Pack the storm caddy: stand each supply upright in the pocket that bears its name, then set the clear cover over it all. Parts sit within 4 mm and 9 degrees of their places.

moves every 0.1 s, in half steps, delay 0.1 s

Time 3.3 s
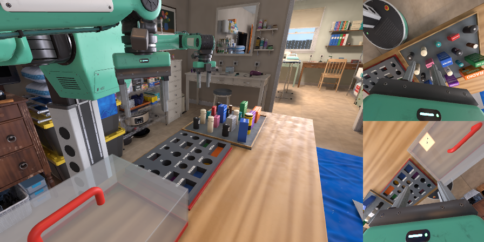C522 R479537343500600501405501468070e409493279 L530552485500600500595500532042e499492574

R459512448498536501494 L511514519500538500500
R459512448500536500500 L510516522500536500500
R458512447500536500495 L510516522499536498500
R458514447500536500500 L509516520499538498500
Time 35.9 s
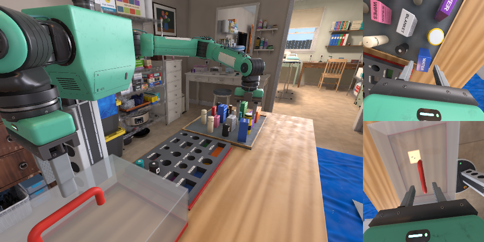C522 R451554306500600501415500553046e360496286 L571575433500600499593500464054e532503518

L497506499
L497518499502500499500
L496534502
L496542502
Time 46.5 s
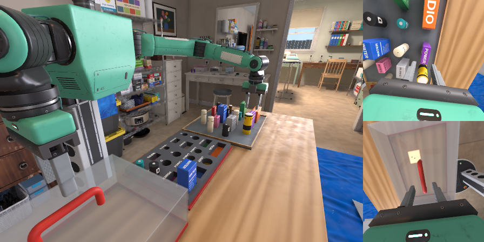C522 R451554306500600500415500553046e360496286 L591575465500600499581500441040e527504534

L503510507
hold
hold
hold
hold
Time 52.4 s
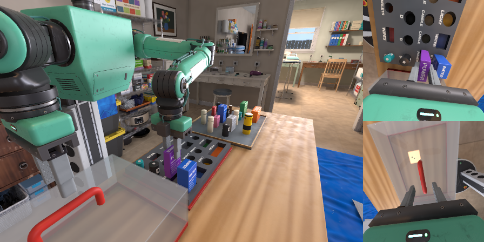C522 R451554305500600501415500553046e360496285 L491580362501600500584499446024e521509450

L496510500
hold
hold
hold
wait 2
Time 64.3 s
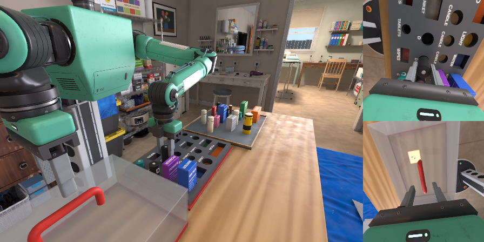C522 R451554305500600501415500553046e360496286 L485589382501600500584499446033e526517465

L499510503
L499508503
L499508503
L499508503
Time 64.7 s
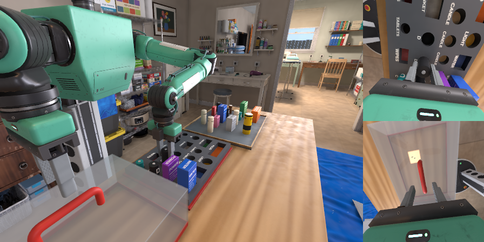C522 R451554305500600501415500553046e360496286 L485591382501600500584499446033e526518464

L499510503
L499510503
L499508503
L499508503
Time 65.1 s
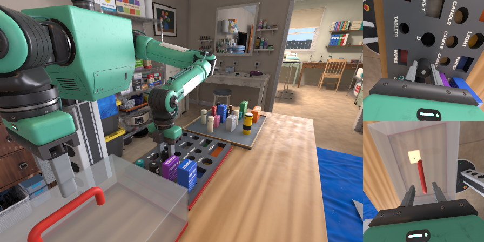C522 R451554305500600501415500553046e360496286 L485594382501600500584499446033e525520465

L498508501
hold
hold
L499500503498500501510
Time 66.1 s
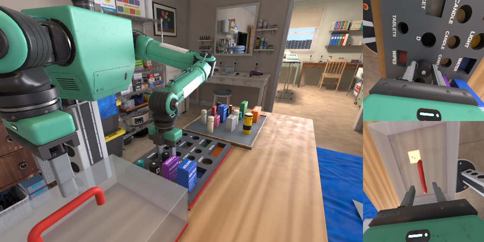C522 R451554305500600501415500553046e360496286 L485596382501600500584499446042e525521465

L500476504
L510462517
L524456538
L540462563500498500500e525470564
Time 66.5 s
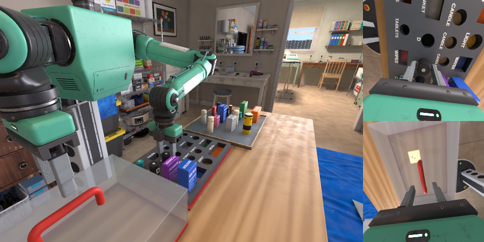C522 R451554305500600501415500553046e360496286 L487590384501600500584499446042e528517469

L553470582e527470589
L557476591500498500500e523474597
L557480591500498500497e516476598
L557484591
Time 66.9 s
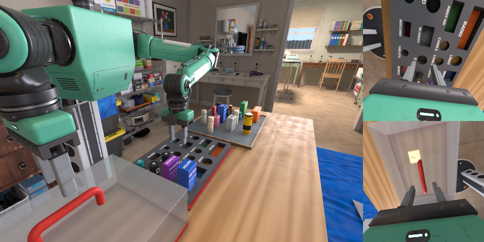C522 R451554306500600501415500553046e360496286 L497584399501600499585499447042e532512485

L559486592501498502500
L559488592
L559488592502498499500
L559488592e486476594
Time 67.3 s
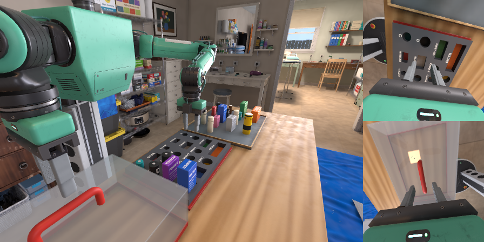C522 R451554306500600501415500553046e360497286 L513581422500600499586500449039e532507515

L559490592500498500500
L557490591
L558492592500498500500
L559492592502498499500
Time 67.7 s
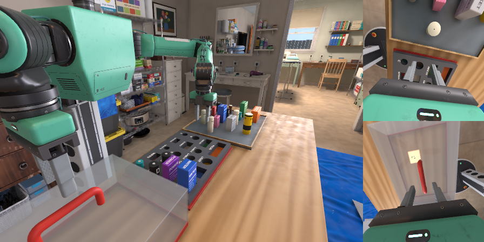C522 R451554306500600501415500553046e360496286 L526579441500600499586500450039e526503536

L559494592502498499500e466484575
L558500592500498500500e464486569
L556508589500498500500
L548516577
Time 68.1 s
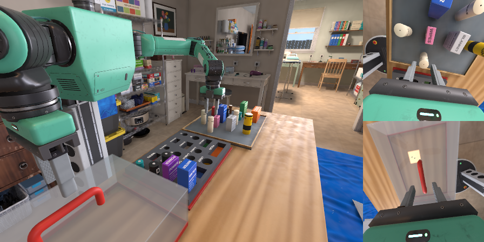C522 R451554306500600501415500553046e360497286 L540579461500600500587500451039e518501552

L536524559500498500500
L520526535
L509522516
L502510504502500499500
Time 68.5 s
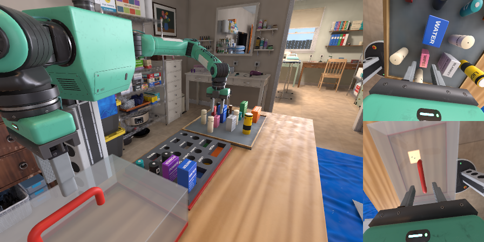C522 R451554306500600500415500553046e360497286 L547584472500600499588500452039e515503557

L498502501
hold
hold
hold
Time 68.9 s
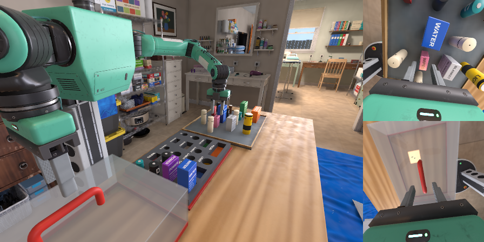C522 R451554306500600500415500553046e360497286 L547585472500600500588500452039e515503557

hold
hold
L499498498
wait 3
L499510503
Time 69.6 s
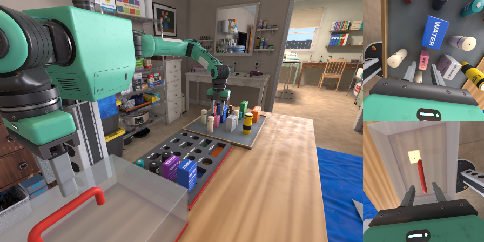C522 R451554306500600500415500553046e360497286 L547585472500600500588500452039e515503556

L498522501
L498536501
L498544501
L499536503e506512489
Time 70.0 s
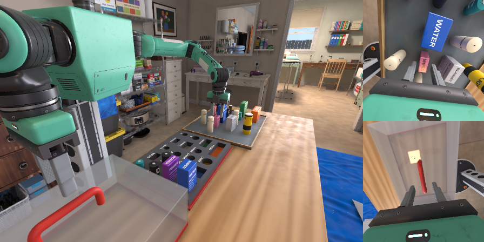C522 R451554306500600500415500553046e360497286 L547591472500600500588500452039e516507555

L499522503e505506491
L498508501e504502494
hold
hold
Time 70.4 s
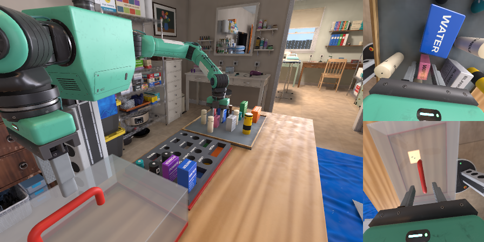C522 R451554306500600500415500553046e360496286 L547596472500600500588500452039e516507554

L498500501500500500480
hold
L499498503
hold
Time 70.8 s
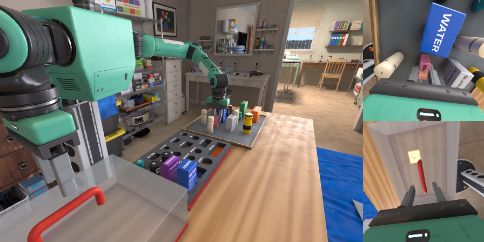C522 R451554306500600500415500553046e360496286 L547596471500600500588500452023e516507554

hold
L498498501499500498495
hold
hold
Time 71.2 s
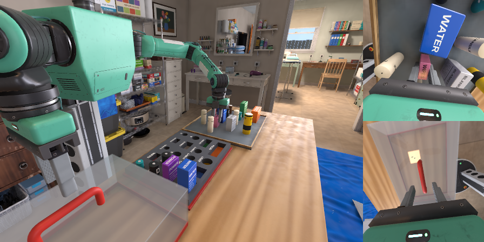C522 R451554306500600500415500553046e360496286 L547595472500600500588500452023e516507554

L498484501
L498466501
L497438497
L492414493
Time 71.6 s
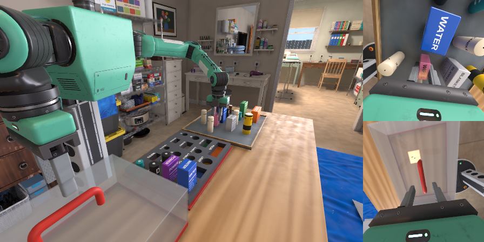C522 R451554306500600500415500553046e360496286 L547592472501600500588499452023e516506555

L483402481e503460501
Re504500498 L471406469
L453424451
L440452435501502502500
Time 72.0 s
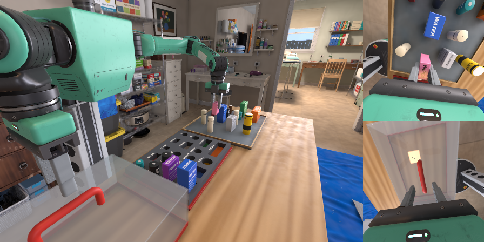C522 R451554306500600500415500553046e360497286 L543572468501600500588499452023e516498556

L433484425
L429506421498502501500
L426518420
L427520421498502501500
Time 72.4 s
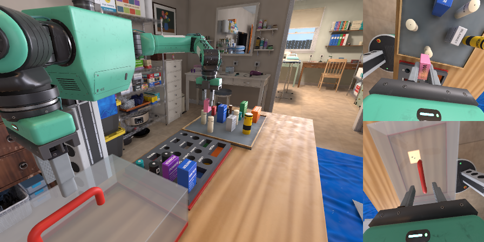C522 R451554306500600500415500553046e360496286 L527568449500600500587500451023e525498540

L427520421500502500500e535514414
L428518423499502498500e530512403
L428518423e525518401
L428520423498502501500e519522397
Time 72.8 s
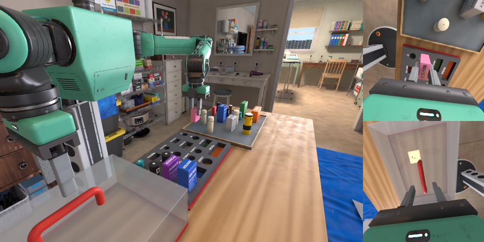C522 R451554305500600500415500553046e360496286 L511572432501600500586499450023e532501519

L428522423
L428520423498502501500
L428522423
L429522422500502500500
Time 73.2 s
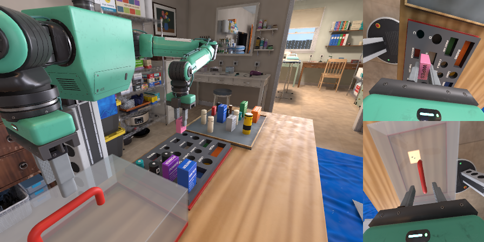C522 R451554305500600500415500553046e360496286 L495578414500600500586500449023e533507495

L428524425
L432526428497502499500
L440528437
L451526450498502501500e477522429
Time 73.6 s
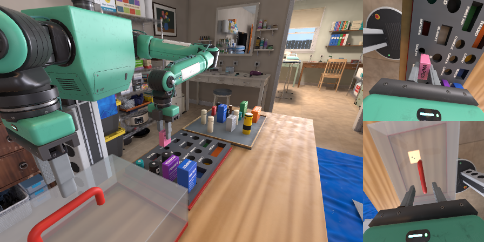C522 R451554305500600501415500553046e360496286 L481583399501600500585499448023e531513477

L469522470
L483516486
L494508496
hold
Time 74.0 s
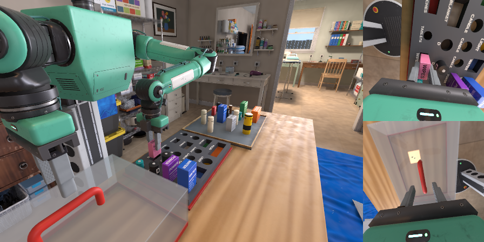C522 R451554305500600501415500553046e360496285 L473588391500600500585500447023e527517466

L499498503
hold
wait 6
L500500504
L500504504499500498500
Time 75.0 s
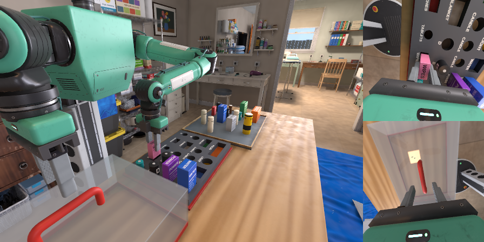C522 R451554305500600501415500553046e360496286 L473589391500600499585499447023e527517467

L499508503
L497510503
L499510503
L499510503
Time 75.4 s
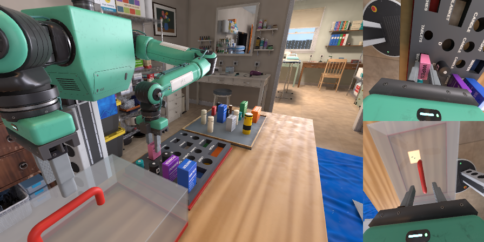C522 R451554305500600501415500553046e360496286 L473591391501600499585499447023e527518467

L499510503
L499510503
L499508503
L499508503
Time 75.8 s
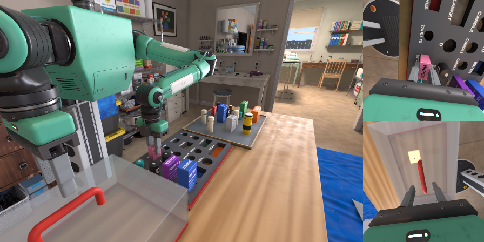C522 R451554306500600501415500553046e360496286 L473593391501600499585499447023e526520467

L499510503
L499510503
L498506501
hold
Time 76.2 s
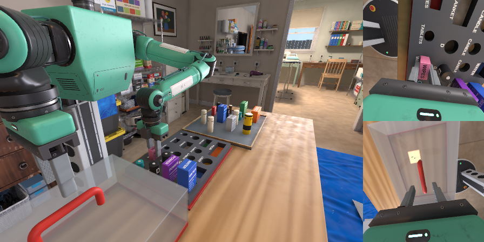C522 R451554306500600501415500553046e360496286 L473596391501600499585499447023e526521467

hold
L499500503500502500510
L499500503500500500509
hold
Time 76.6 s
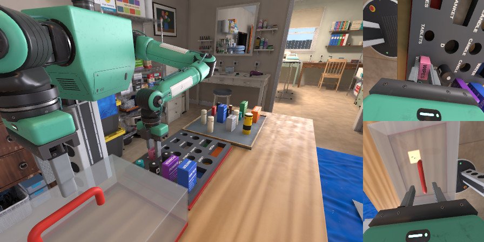C522 R451554305500600501415500553046e360496286 L473596391501600500584499446033e526521466

hold
hold
hold
L499488503
L499474503
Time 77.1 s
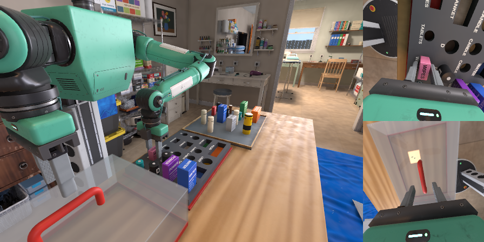C522 R451554305500600501415500553046e360496286 L473595391501600500585499447032e526521467

L502456505
L510440513
L530434532500498500500
L548440553e525454565
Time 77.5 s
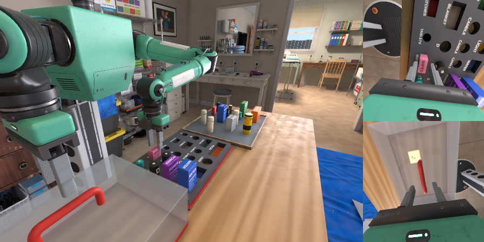C522 R451554305500600501415500553046e360496286 L477583394501600499585499447032e529514471

L561460567500496500500e526460585
L567478575500494500513
L571488578
L572490577500496500500
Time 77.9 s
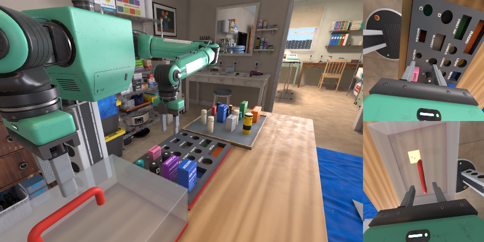C522 R451554306500600501415500553046e360497286 L492577410501600499587499450045e533507493

L572492577500494500500
L571494578502494499500
L571494578502494499500e489482591
L571494578e484478591
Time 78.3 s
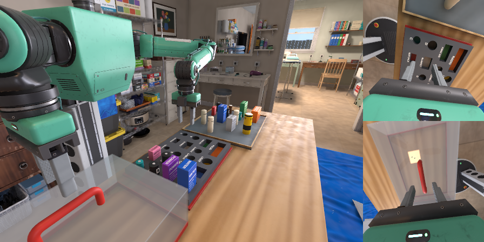C522 R451554306500600501415500553046e360496286 L508576426501600500589499454045e532504516

L571494578500496500500
L572496575500494500500
L572498575500494500500
L569500574502494499500
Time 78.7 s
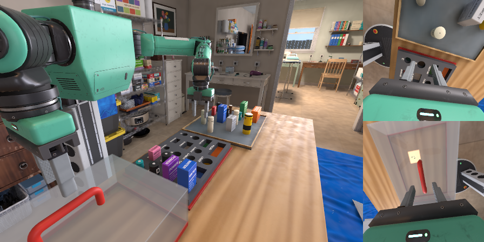C522 R451554306500600501415500553046e360496286 L525575443500600499590499457045e527502535

L559504567502496499500
L546508554500498500500
L531512534500498500500
L515512518e497498503
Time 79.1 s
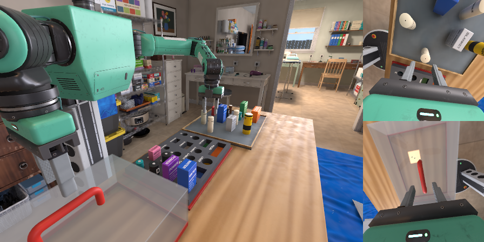C522 R451554306500600500415500553046e360496286 L536577454500600500591500459045e522502545

L506506508
hold
hold
hold
L499512503500498500500
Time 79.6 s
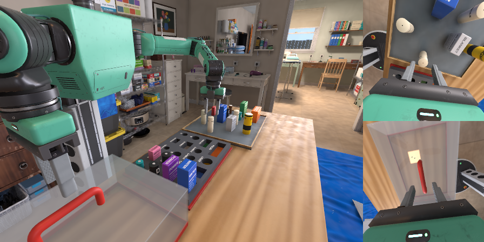C522 R451554306500600501415500553046e360495286 L537578455500600500591500459045e522501546

L498526505
L498538505
L499546503
L499540503
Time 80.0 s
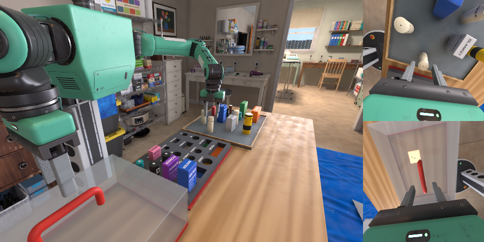C522 R451554306500600500415500553046e360495286 L536585455500600500592500460045e522505545

L499524503
L498510501
hold
hold
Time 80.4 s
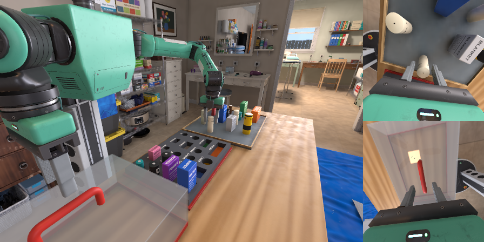C522 R451554306500600500415500553046e360495286 L536590455500600500592500460045e522507544

L499498503500500500480
hold
hold
hold
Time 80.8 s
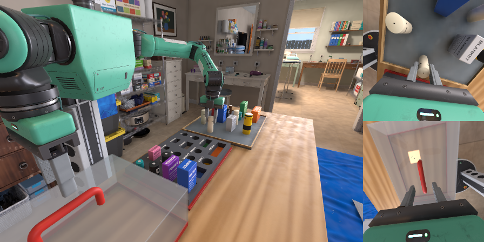C522 R451554306500600500415500553046e360495286 L536590455500600500592500460029e522507544

hold
L498498501500500500496
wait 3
L499488503
L497476499
L489464481
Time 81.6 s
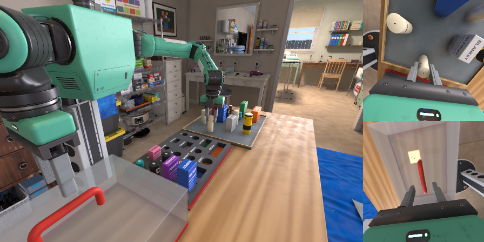C522 R451554306500600500415500553046e360495286 L536587455500600500592500460029e522506545

L482458460500502500500
L470462435500504500500e528484445
L461472414500506500500e534488425
L458482407500506500500e533500408
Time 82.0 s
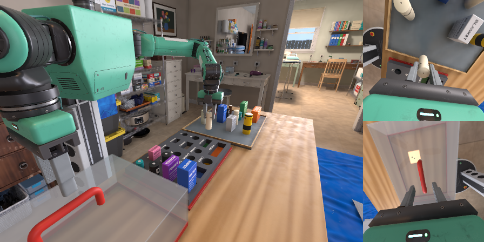C522 R451554306500600500415500553046e360496286 L530580441500600500591500458029e528503533

L454486404499506498500e528504403
L454490404499506498500e524504403
L455494406498506501500e517510398
L454498404498506501500e512508396
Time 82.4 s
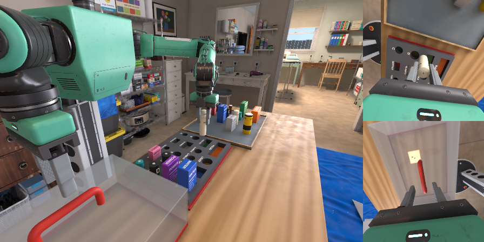C522 R451554305500600500415500553046e360496286 L520578420501600501589500454029e533504511

L456498404e506510398
L456498404499506498500e499512393
L454500404e494510395
L455502406498506501500
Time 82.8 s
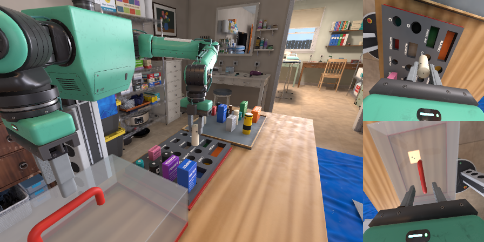C522 R451554305500600500415500553046e360496286 L510578398501600501587499450029e533506487

L458506409498506501500
L462510423497506499500
L469512437
L480514461500502500500
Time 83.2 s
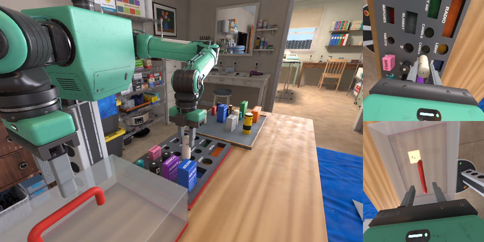C522 R451554305500600501415500553046e360496286 L502581380501600500585499447029e529510469

L489512481500502500500
L496506495
hold
L499498503
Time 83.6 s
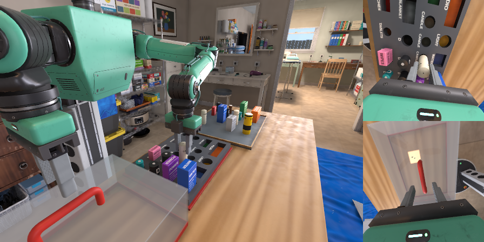C522 R451554306500600500415500553046e360496286 L501583377501600500584499446029e528511466

hold
hold
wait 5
L500498504
hold
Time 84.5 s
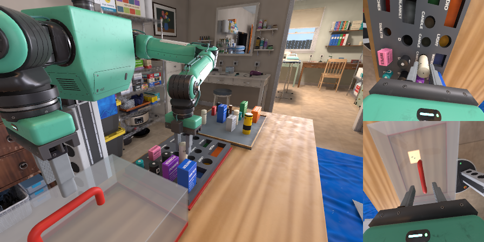C522 R451554305500600501415500553046e360496286 L501583377501600500584499446029e528511466

hold
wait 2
L499502503
L497508503
L497510503
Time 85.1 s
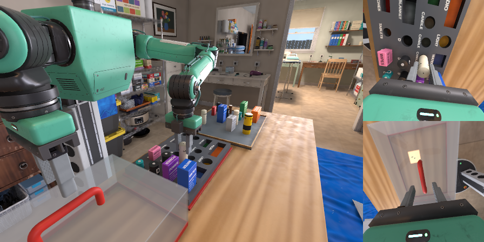C522 R451554305500600501415500553046e360496286 L501583377501600500584499446029e528512466

L499508503
L499508503e499500498
L499512503
L499510503
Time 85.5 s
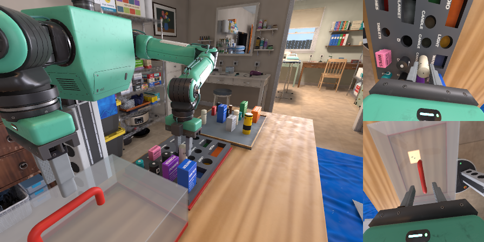C522 R451554305500600501415500553046e360496286 L501586377501600500584499446029e527513466

L499510503
L499510503
L499510503
L499508503
